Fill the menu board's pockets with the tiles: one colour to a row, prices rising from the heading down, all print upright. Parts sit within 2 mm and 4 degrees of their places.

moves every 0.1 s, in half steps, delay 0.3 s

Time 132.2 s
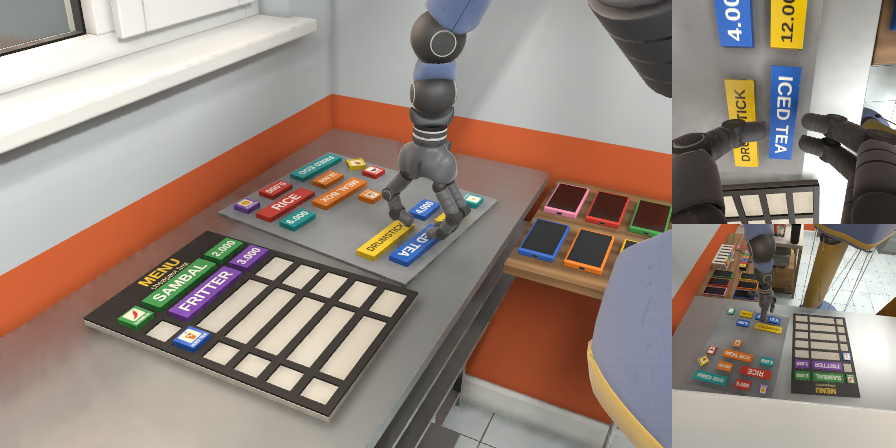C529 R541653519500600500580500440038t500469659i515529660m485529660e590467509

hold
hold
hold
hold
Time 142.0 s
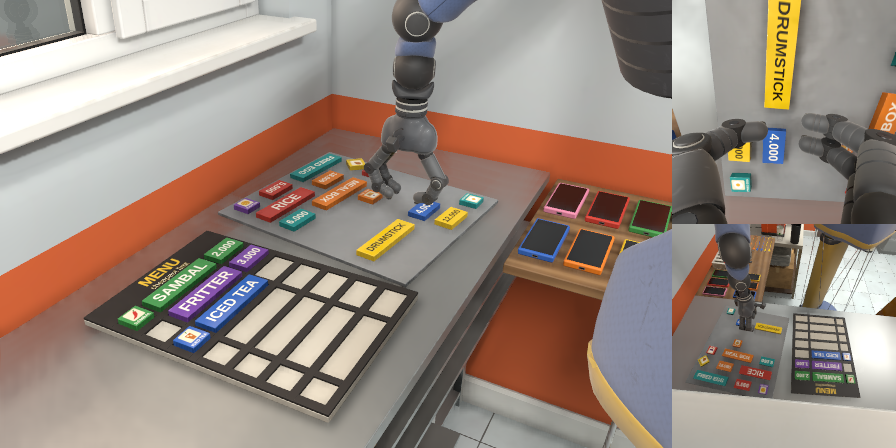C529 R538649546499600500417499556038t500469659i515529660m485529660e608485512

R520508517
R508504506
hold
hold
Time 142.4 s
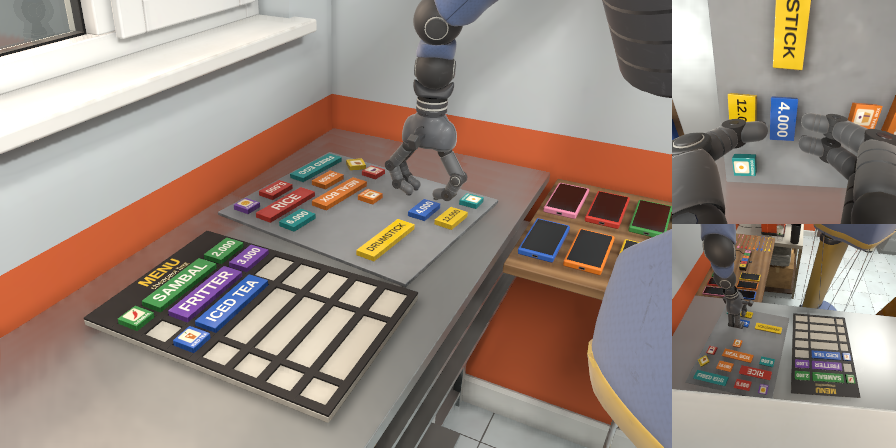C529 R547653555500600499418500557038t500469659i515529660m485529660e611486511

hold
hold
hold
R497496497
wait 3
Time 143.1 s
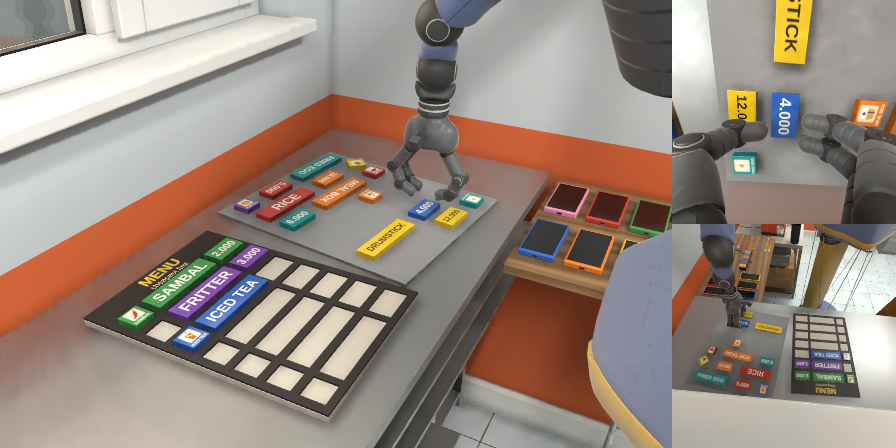C529 R548653555500600500418500557038t500469659i515529660m485529660e611486511

R499506496
R496516495
R496524495
R497526497
R499522496
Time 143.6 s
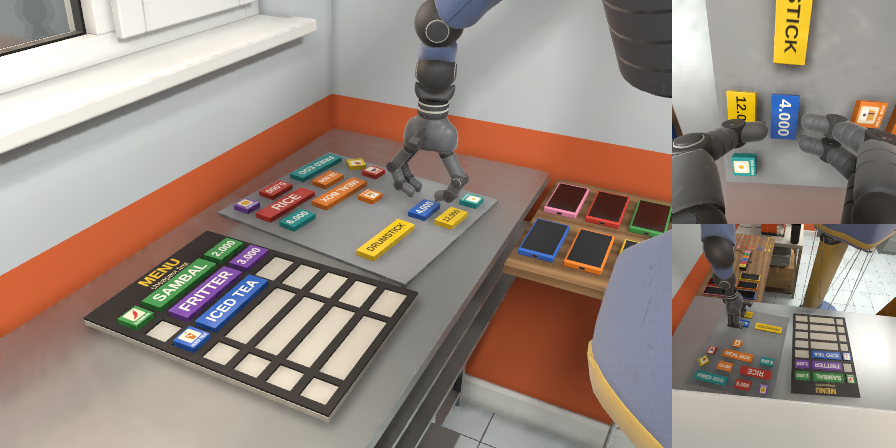C529 R548654555500600500418500557038t500469659i515529660m485529660e610486511

R499514496
R501506496
hold
hold
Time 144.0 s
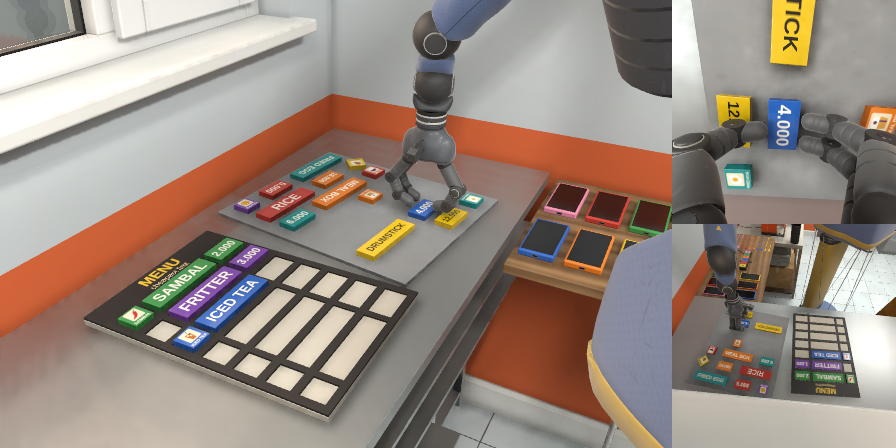C529 R547660555500600500418500557038t500469659i515529660m485529660e608490513

hold
Rt500506500i500496500m500496500
Rt500507500i500495500m500495500
Ri500495500m500495500
Rt500500499i500499499m500499499
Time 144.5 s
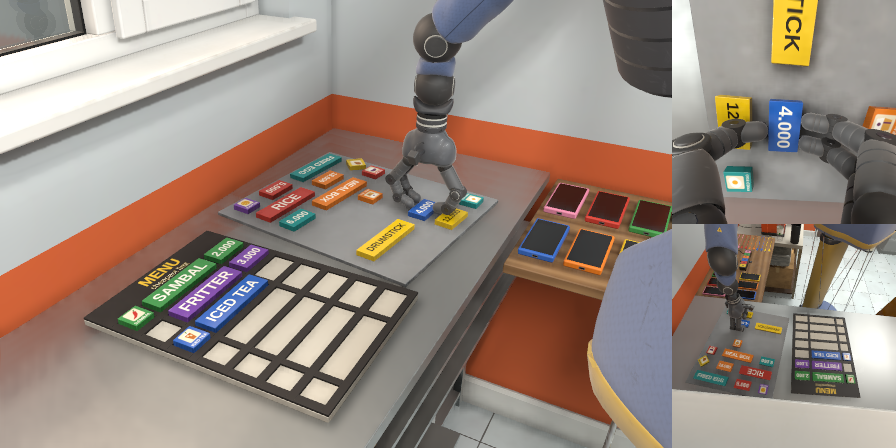C529 R547660555500600500418500557037t500469659i515529660m485529660e608490513

Rt500502498i500498499m500498499
Rt500504497i500497498m500497498
R497496499t500505497i500496498m500496498
R499488498t500506497
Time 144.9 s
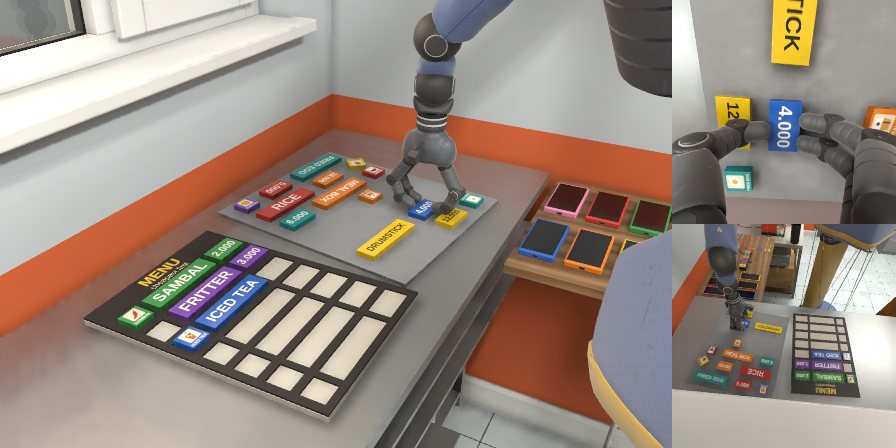C529 R547660555500600500418500557032t500472659i515527660m485527660e608490513

R499480496
R496476493
R488476489500498500500
R472478480e495506504
R458480467501498502500e489508506
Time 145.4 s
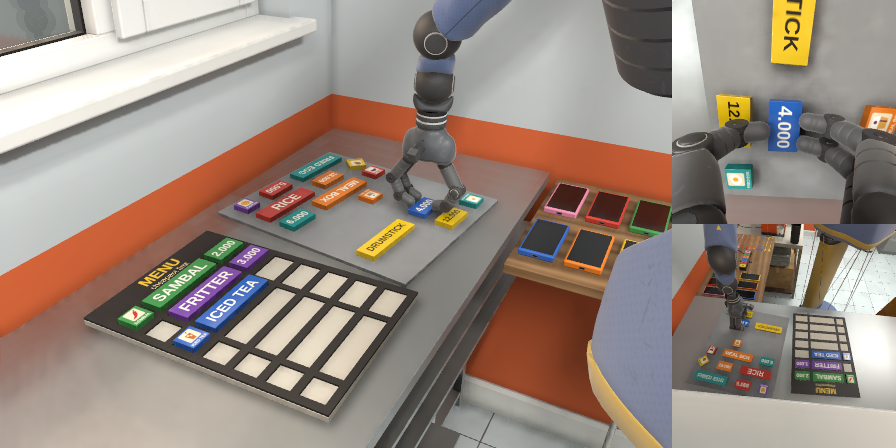C529 R547659555500600500418500557032t500472659i515527660m485527660e609489513

R438482453501498502500e475506508
R424484441501496502500e464510512
R408488429499496503500e457520516
R399490423499496503500e449524519
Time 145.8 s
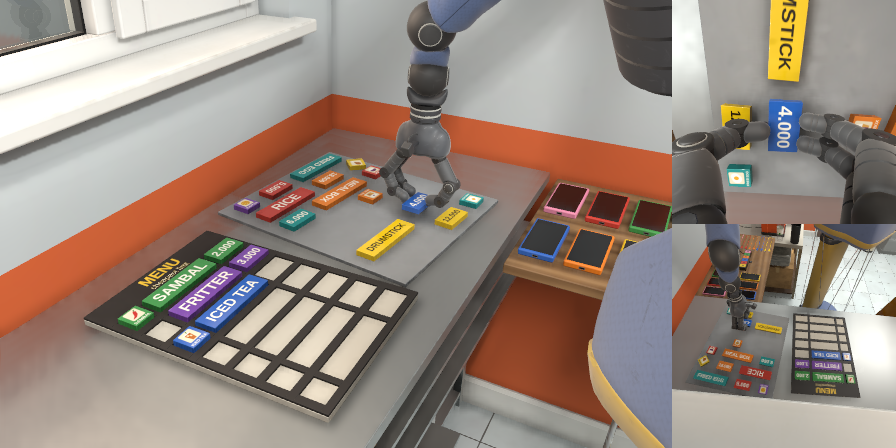C529 R542655551499600500417499556032t500472659i515527660m485527660e609488512

R394494419499496503500e437528520
R394496419501496502500e431530520
R394496419501494502500e426534520
R396496420501494502500e424536518
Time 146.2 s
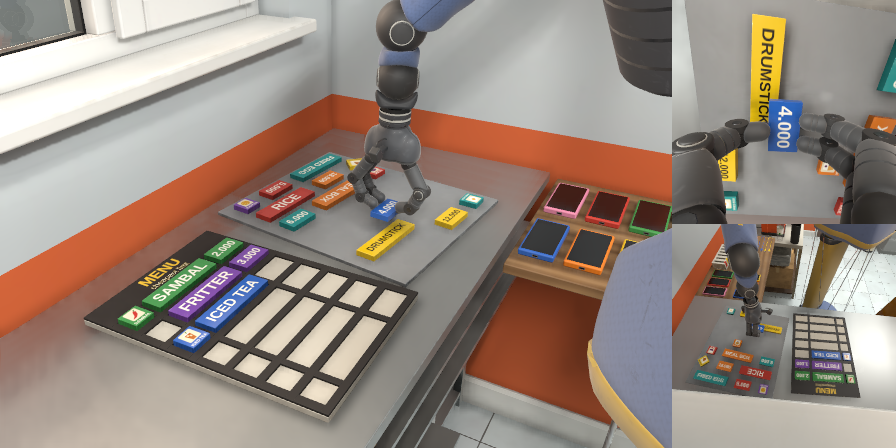C529 R524652537498600500416498554032t500472659i515527660m485527660e602489514

R396498418499496503500e421540517
R396498420499496503500e419544516
R404498426499496503500
R415498433501496502500
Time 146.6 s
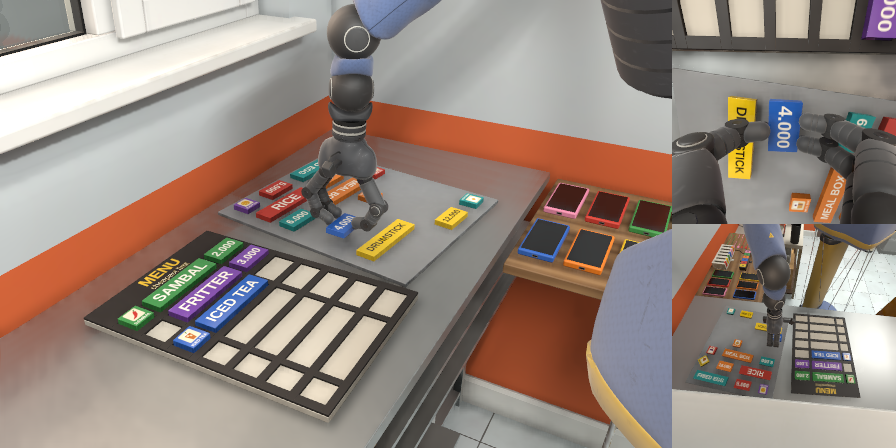C529 R502652521497600500414497550032t500472659i515527660m485527660e589495518

R430500445501496502500
R447500458
R465500471499498503500
R479498480
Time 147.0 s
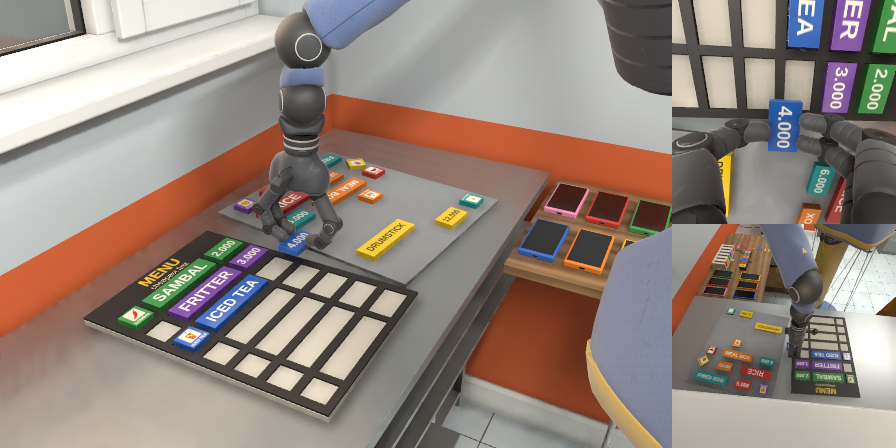C529 R482653506495600500412496548032t500472659i515527660m485527660e573502520

hold
R499496496
hold
hold
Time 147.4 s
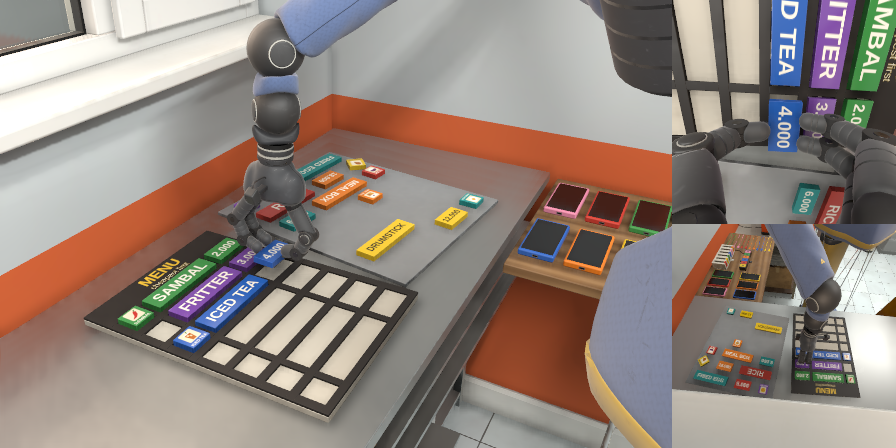C529 R473653499495600500412495547032t500472659i515527660m485527660e566505521

hold
hold
R506496498
R506496500
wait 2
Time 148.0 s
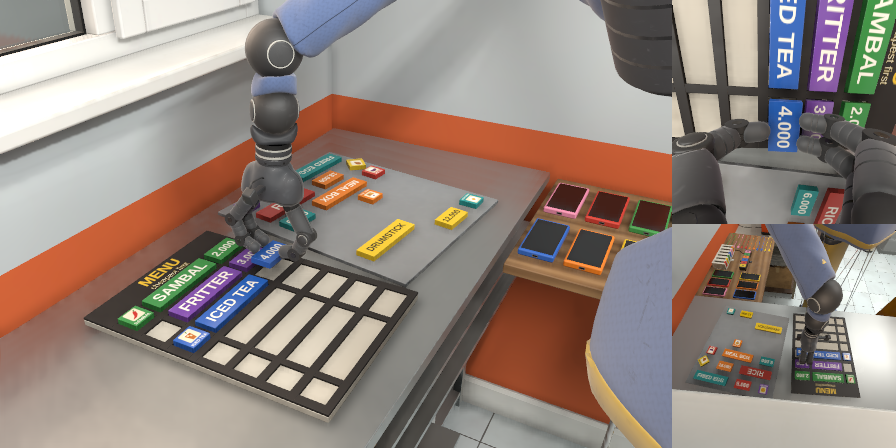C529 R472653499494600499412495547032t500472659i515527660m485527660e565505521

hold
R503508497503500501500
R503518497
R503520497e490514501
R502516499
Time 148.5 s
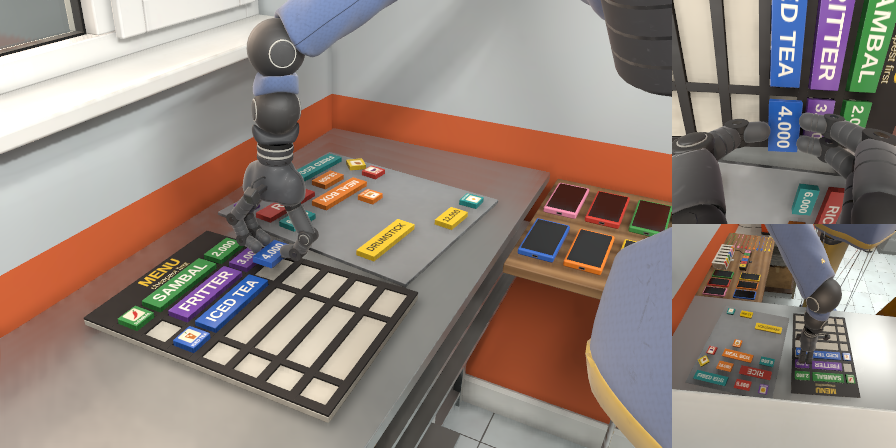C529 R473653499494600499412495547032t500472659i515527660m485527660e566505521

R501512497
R503508497
R504502499
R504500501
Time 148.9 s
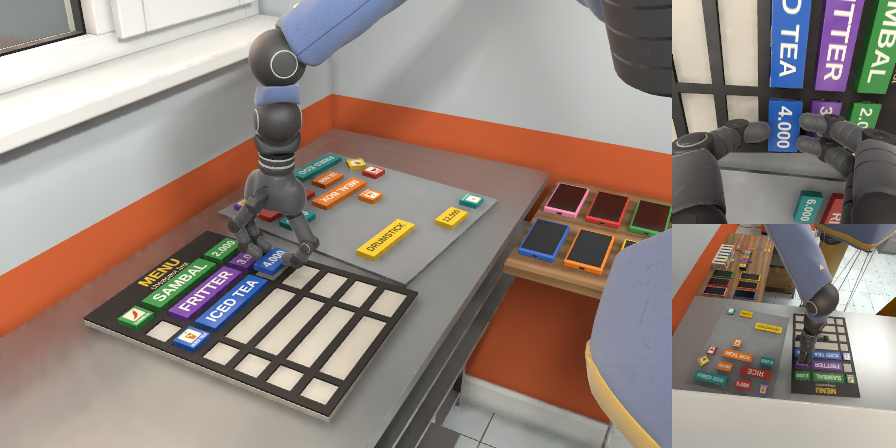C529 R473657499494600500412494547032t500472659i515527660m485527660e564507521

R504502499500500494500
R501504497501500489500
R499502498501500491500
hold
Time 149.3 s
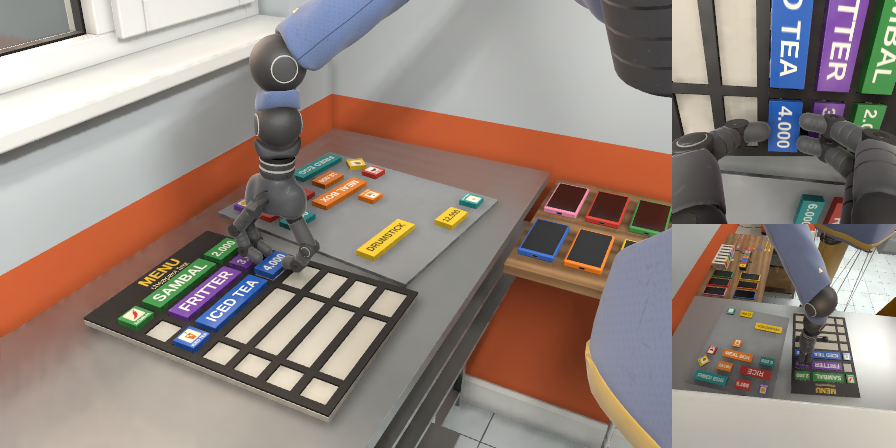C529 R473659499494600500412494546032t500472659i515527660m485527660e564507521

hold
R502496499t500504498i500496499m500497499
Rt500501500i500499500m500499500
R501490497t500499500i500501500m500501500
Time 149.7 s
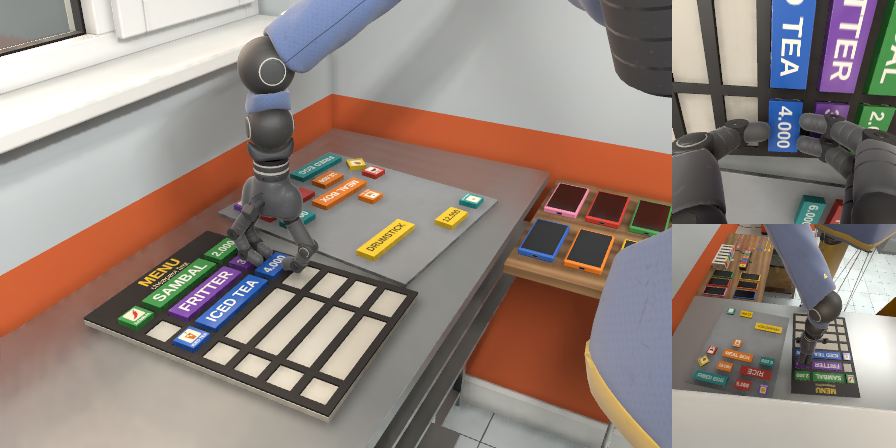C529 R474660499499600501411499546032t500472658i515527660m485527660e560508521

R502482499t500498500i500502500m500502500
R503472503500498500500
R508464510500494500500t500498500
R516464524500488500500i500501500m500501500
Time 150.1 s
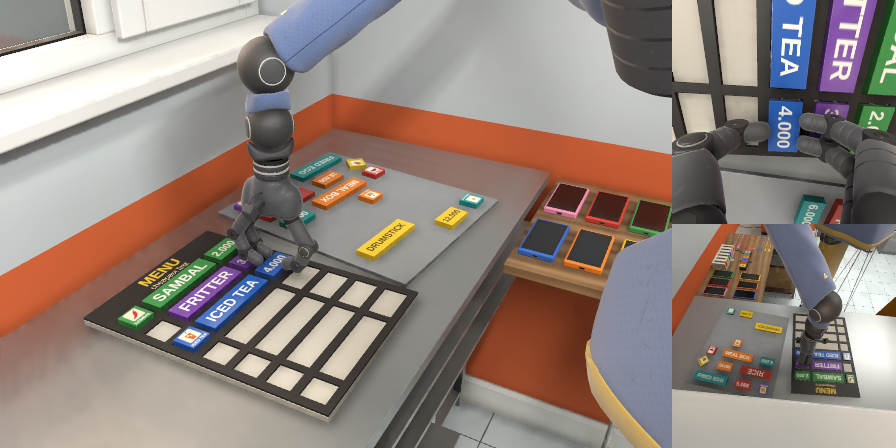C529 R474659499499600501411499546032t500472659i515527660m485527660e560508521

R524466543500482500500
R533472563500476500500t500499500
R540476579500468500500e541478497
R547482594500460500500e543476497
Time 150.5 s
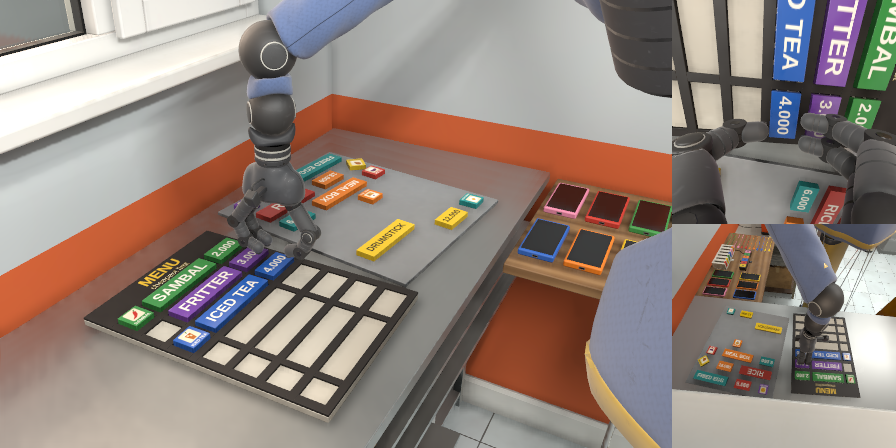C529 R475653501499600501409499542036t500470658i515529660m485529660e564506521

R553486605502458499500e534474495
R555492611502456499500e522474495
R557496612502454499500e515478495
R555496611502454499500e507478496
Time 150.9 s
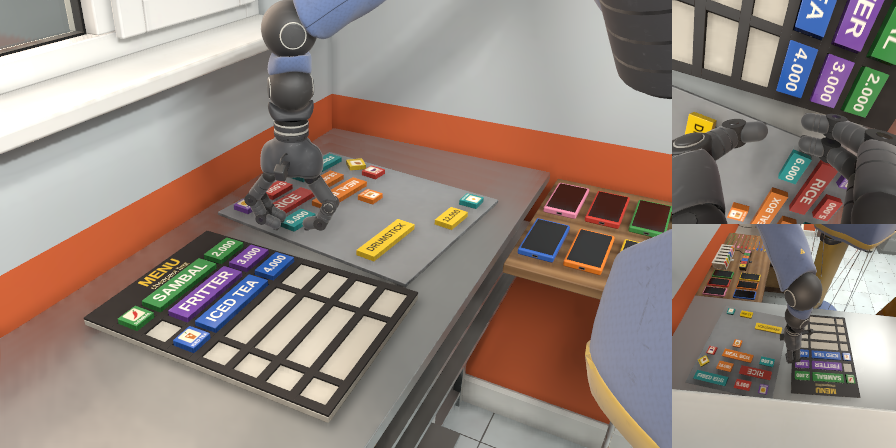C529 R482649518499600500402499521037t500469658i515529660m485529660e574500520

R555496611502454499500e497482497
R555496611502454499500e493488498
R555498611503454501500
R555498611503454501500
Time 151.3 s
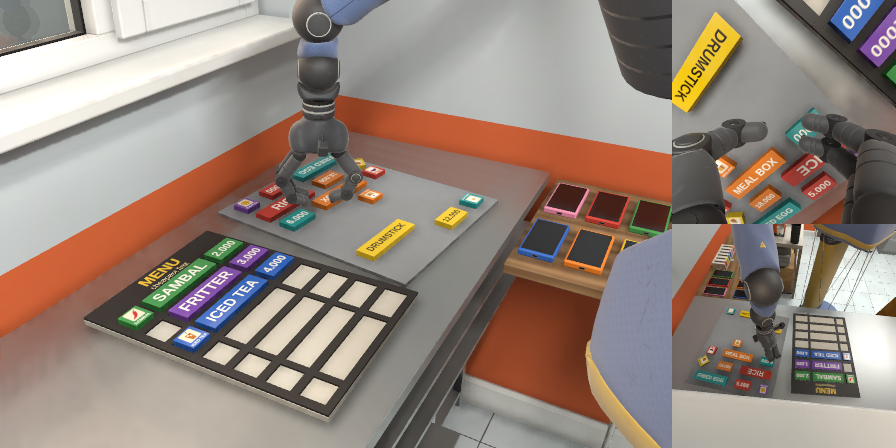C529 R494648541500600500401500488037t500469658i515529660m485529660e579494519

R555496611502456499500
R554498609502456499500
R552502607502456499500
R549506600502458499500
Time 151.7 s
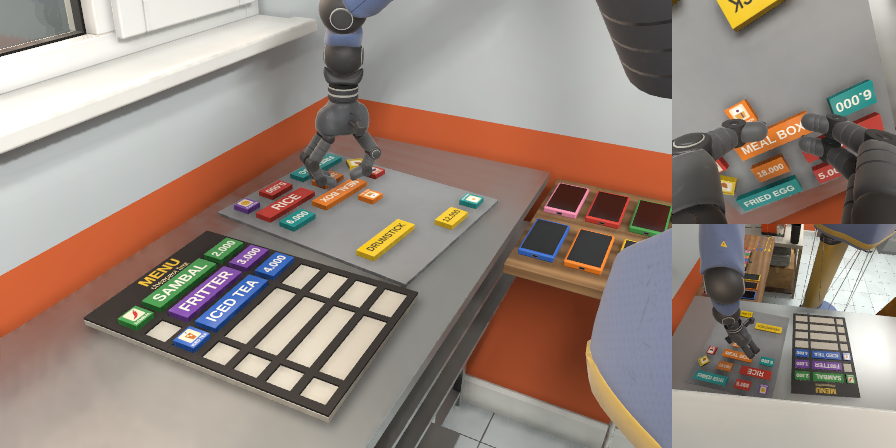C529 R505648565499600500410499456037t500469658i515529660m485529660e578490518

R546508590502462499500
R537510570503470501500
R529512556503476501500
R518512536502484499500
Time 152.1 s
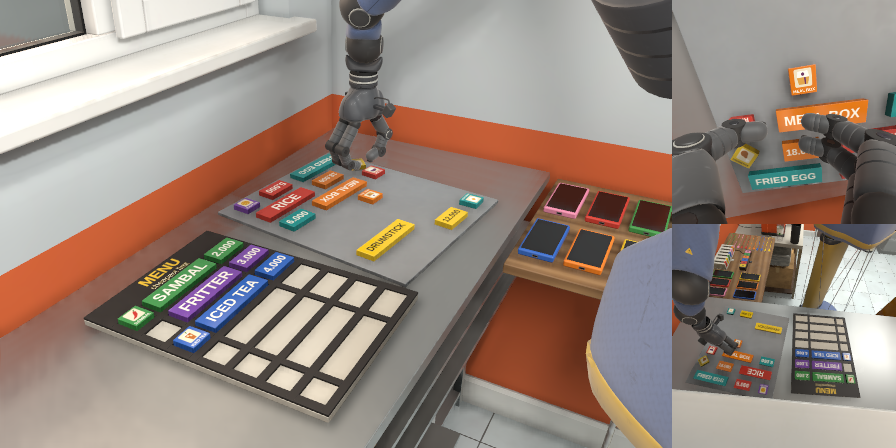C529 R516649588500600499428499430037t500469658i515529660m485529660e571490518

R511510520504490499500
R506504506
hold
R499496498500500500500
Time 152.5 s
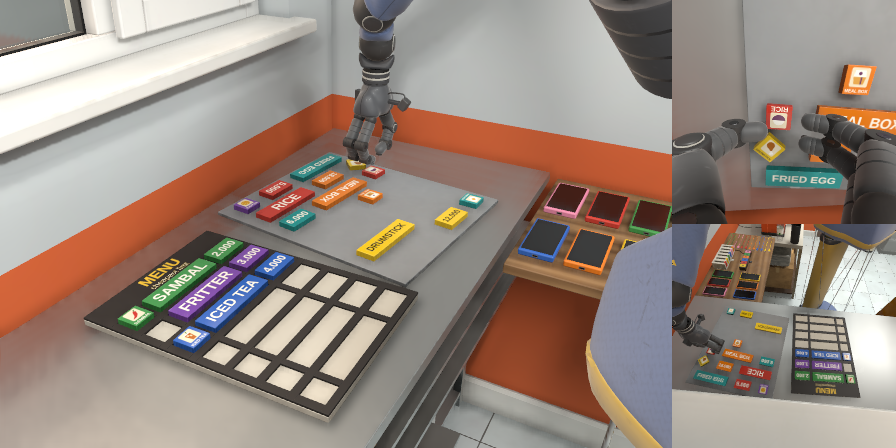C529 R522652601500600499442499418037t500469658i515529660m485529660e565495519

hold
hold
R501498496
hold
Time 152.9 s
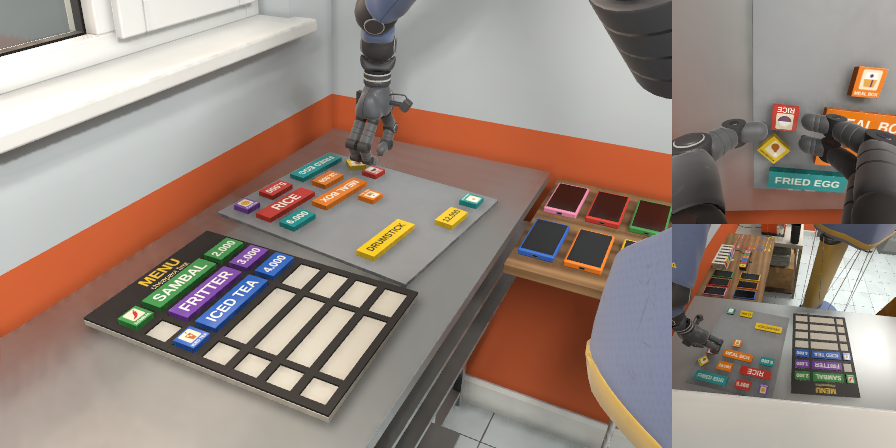C529 R523653602500600500444500417037t500469658i515529660m485529660e564495519

R501502496500502500500
R501512496500506500500
R500522494500506500500
R501526496500506500500
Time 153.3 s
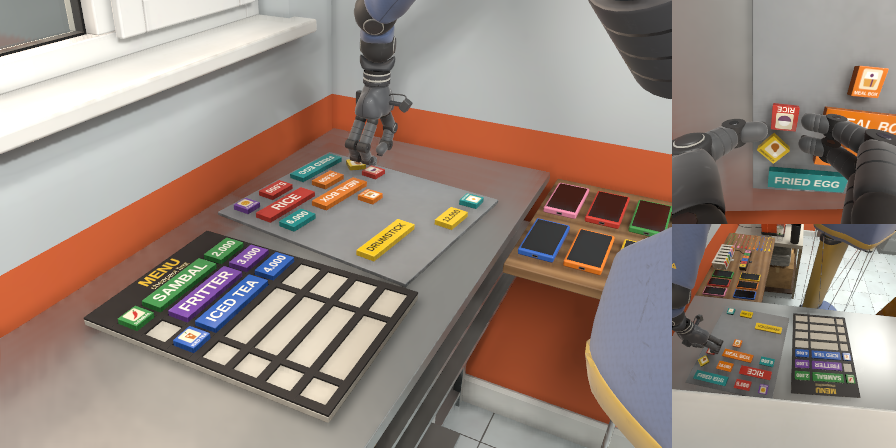C529 R523653602500600500444500417037t500469658i515529660m485529660e564495519

R503522495
R503518495
R501510497
R501504497
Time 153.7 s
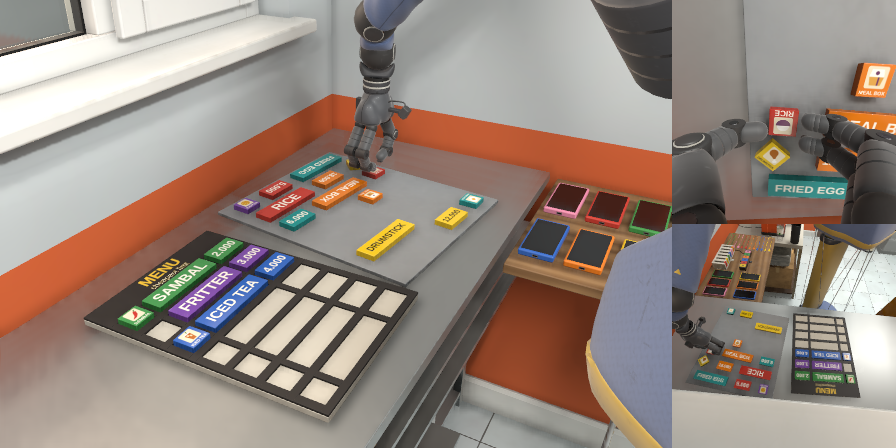C529 R523658602500600500441500419037t500469658i515529660m485529660e563499520

hold
hold
hold
hold
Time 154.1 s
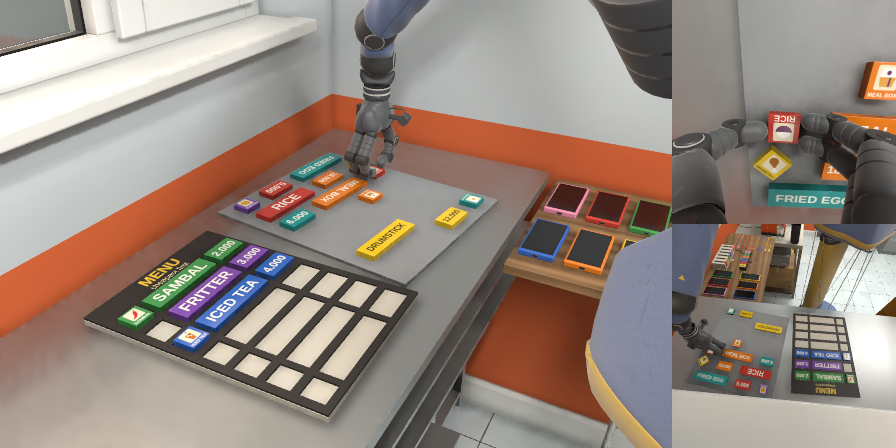C529 R523661602500600500441500420037t500469658i515529660m485529660e562501520

hold
R499496496
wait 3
Rt500505500i500495500m500495500
hold
Rt500505500i500495500m500495500
Rt500500499i500499500m500500499
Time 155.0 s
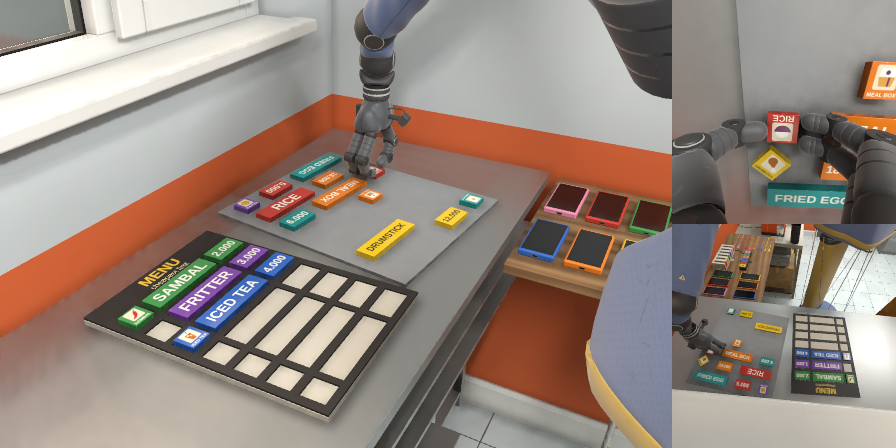C529 R523661601500600500441500420037t500469658i515529660m485529660e562501520

Rt500502498i500498499m500498499
Rt500504497i500497498m500497498
R499494498t500505498
R499484498t500506498i500495499m500495499
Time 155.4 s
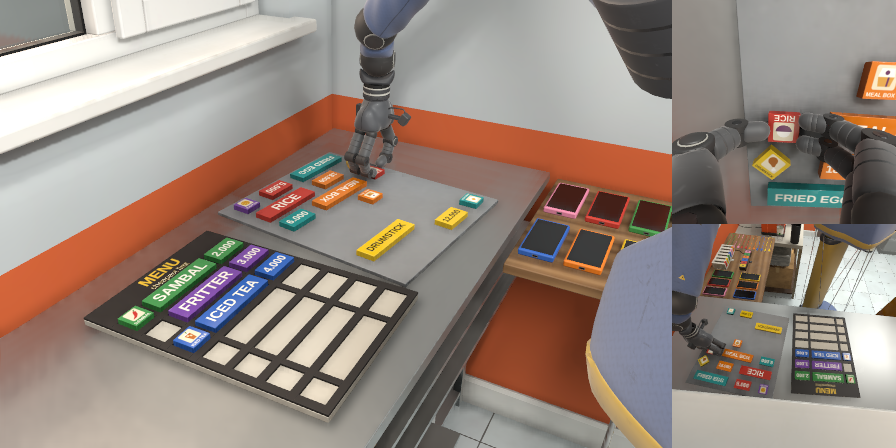C529 R523660601500600500441500420032t500472659i515526660m485526660e563501520

R500476494
R500474487
R492476475i500495498
R486476463
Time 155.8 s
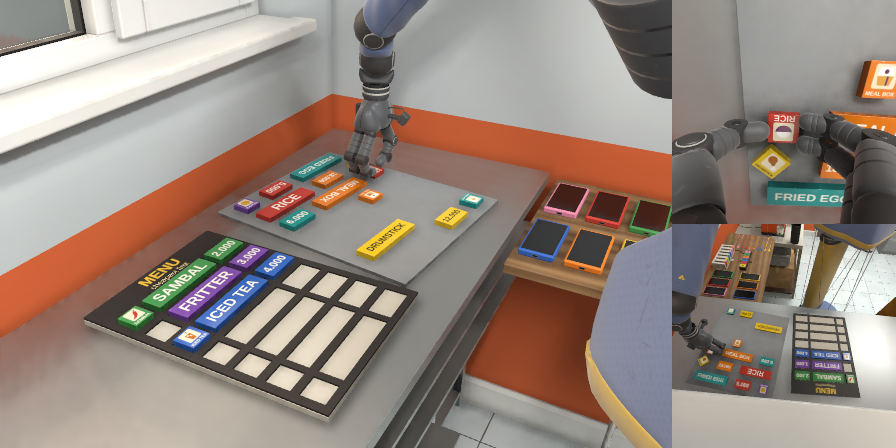C529 R522660601500600500441500420032t500472659i515526660m485526660e563500520

R476478440e516486497
R470482421501498502500
R462486403501496502500
R457490388500496500500
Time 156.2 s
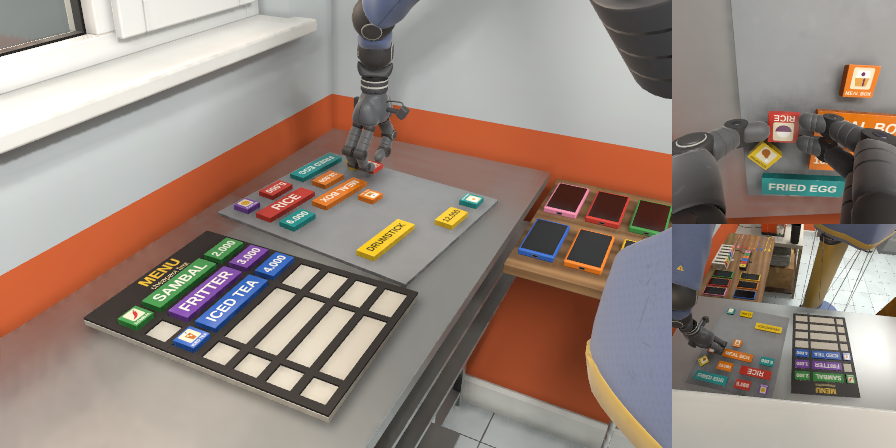C529 R521655597500600500441500420032t500472659i515526660m485526660e565495519

R452494379500498500500
R450496378500498500500
R452496377500496500500e498502501
R452498379500496500500e494508502
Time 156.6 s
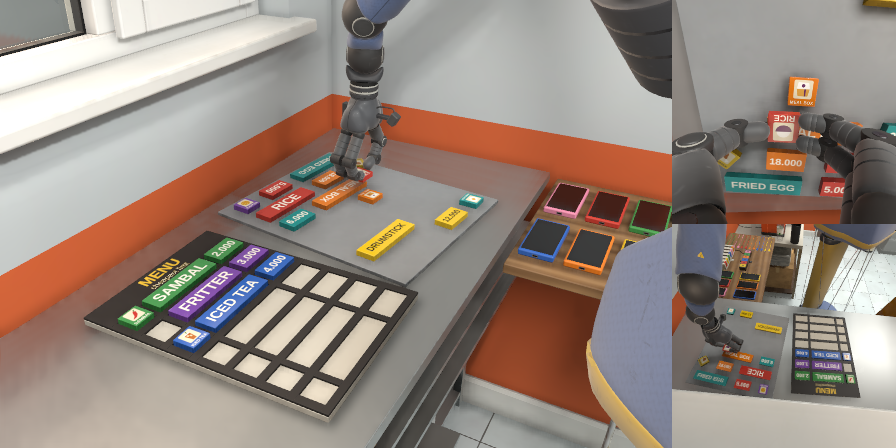C529 R513653578499600501442501418032t500472659i515526660m485526660e572488518

R452498377500496500500e490512503
R452498377500496500500
R452498377500496500500
R452498379
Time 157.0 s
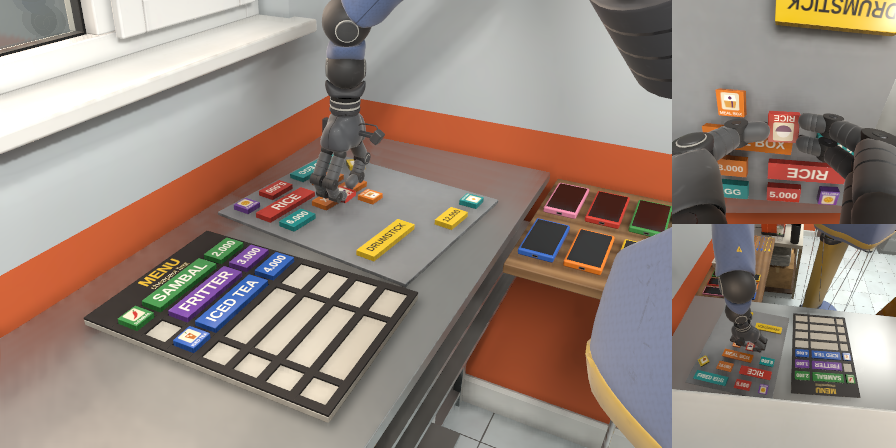C529 R503652553499600503444502417032t500472659i515526660m485526660e574485517

R452498377500496500500
R453498381e465530507
R452498379500496500500e458536507
R452498379500496500500e456540508
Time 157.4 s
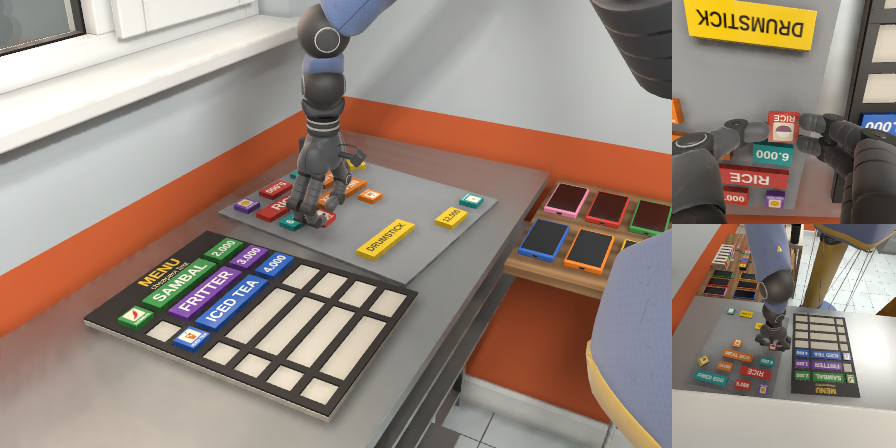C529 R493652527499600504446503416032t500472659i515526660m485526660e571487517

R454498376500496500500
R452496379500496500500
R454498378500496500500
R454498378
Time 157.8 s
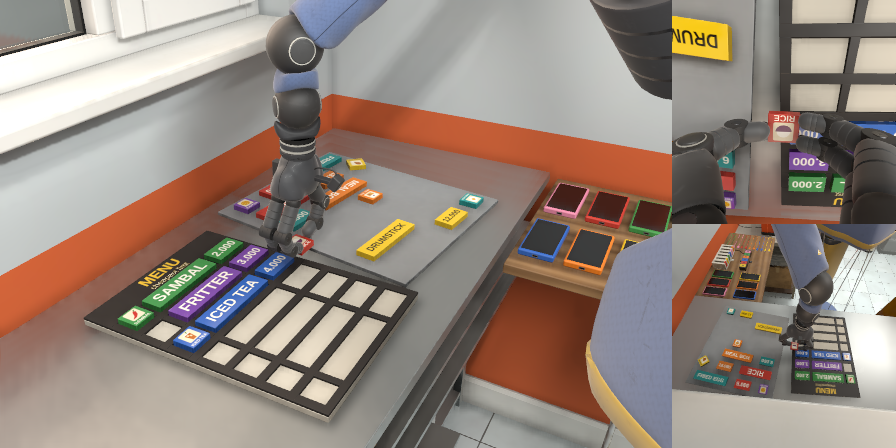C529 R483653502499600505449503414032t500472659i515526660m485526660e563493518

R454498378500496500500
R454498378502496499500
R455500382
R459500391500498500500
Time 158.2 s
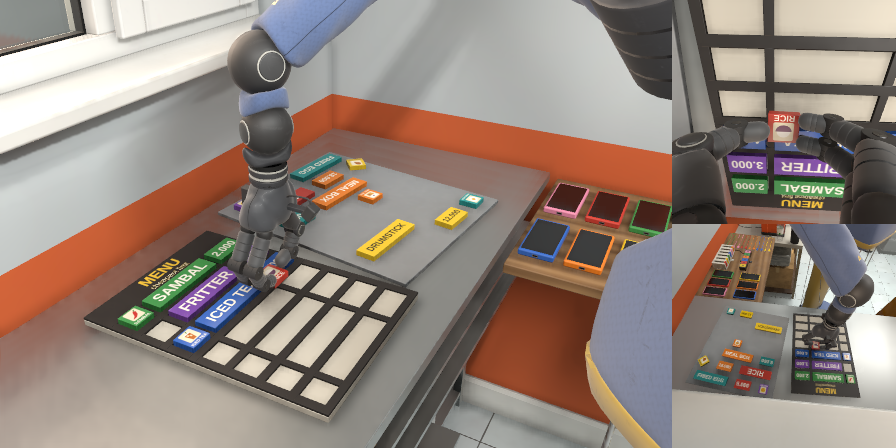C529 R473652477498600505451504413032t500472659i515526660m485526660e550503519

R467500410501496502500
R474500426
R483498447
R491498465
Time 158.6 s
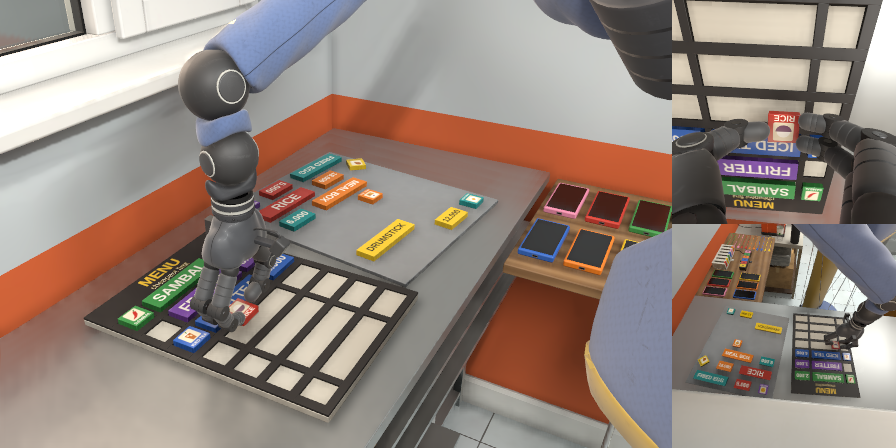C529 R463653453498600506453504412032t500472659i515526660m485526660e532517516

R496498480
R499498492
hold
hold
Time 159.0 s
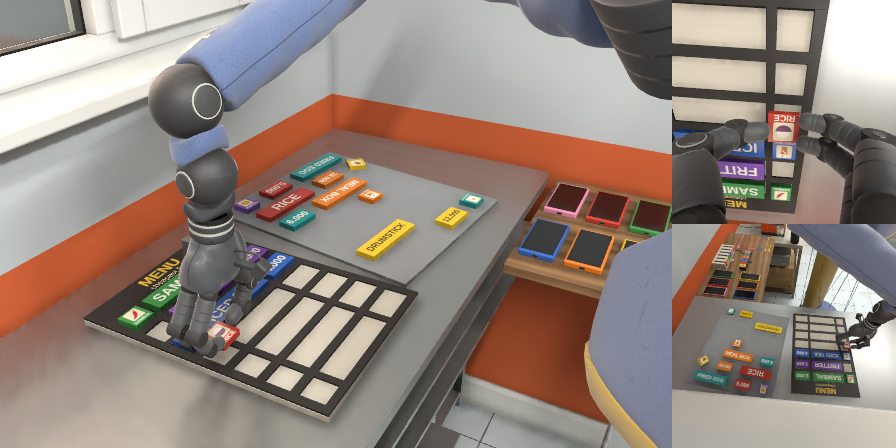C529 R459653441498600506454504411032t500472659i515526660m485526660e522525513

hold
hold
R504498499
R506498500
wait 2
R502496499502500499500
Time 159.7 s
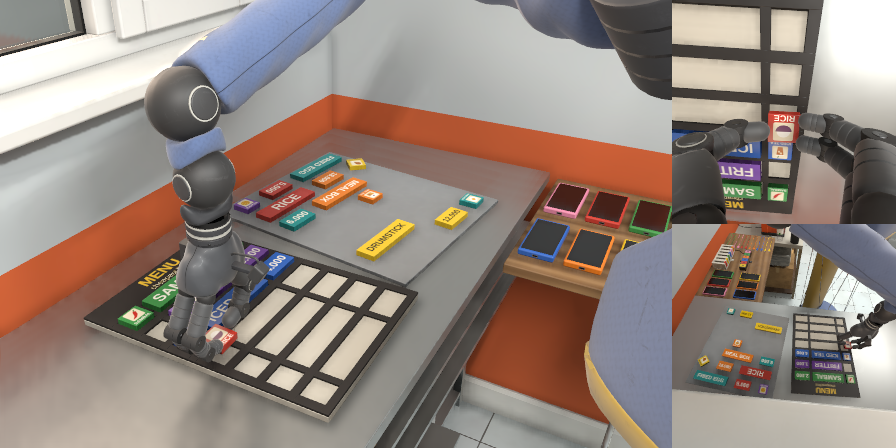C529 R458654440498600506454504411032t500472659i515526660m485526660e522525513

hold
R502502499500500500500
R501510502498500501500
R501516502
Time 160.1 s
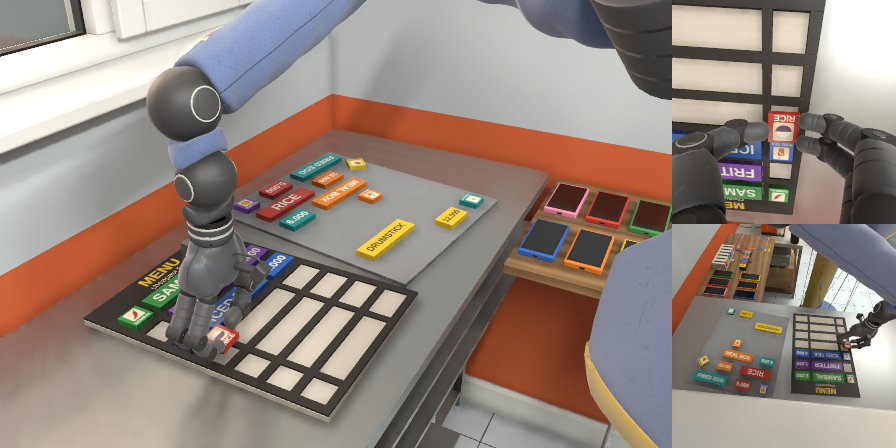C529 R459654440498600506454505411032t500472659i515526660m485526660e522525513

R503516501499500503500
R501514497
R502508499
R503504497
